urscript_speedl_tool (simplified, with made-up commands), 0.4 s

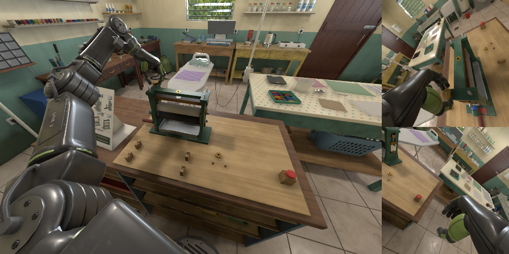R 450 183 35, 0 100 0, 26 0 96, 34, tips 15 22 125, 21 72 125, 4 71 125, -12 72 121, -27 74 109. L -172 245 597, 0 100 0, -98 0 -20, 30, tips 15 -24 124, 24 -69 125, 7 -70 125, -10 -40 64, -22 -40 57. Base. Head 30 42. Camera 527, 0 67 74, 100 0 0

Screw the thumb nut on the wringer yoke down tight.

right: speedl(in_tool([-0.002, 0.001, 0.001, 0.00, 0.00, 0.00]), a=5)
right: rq_move(165)
right: set_thumb([0.000, 0.000, 0.000])
right: set_index([0.000, 0.000, 0.000])
right: set_middle([0.000, 0.000, 0.000])
right: set_ring([0.000, 0.000, 0.000])
right: set_little([0.000, 0.000, 0.000])
left: speedl(in_tool([0.002, 0.000, 0.000, 0.00, -0.01, -1.26]), a=5)
left: rq_move(175)
left: set_thumb([0.000, 0.000, 0.000])
left: set_index([0.000, 0.000, 0.000])
left: set_middle([0.000, 0.000, 0.000])
left: set_ring([0.000, -0.001, 0.004])
left: set_little([0.002, 0.000, 0.005])
set_base([0.000, 0.000, 0.000])
set_head([0.00, 0.00])
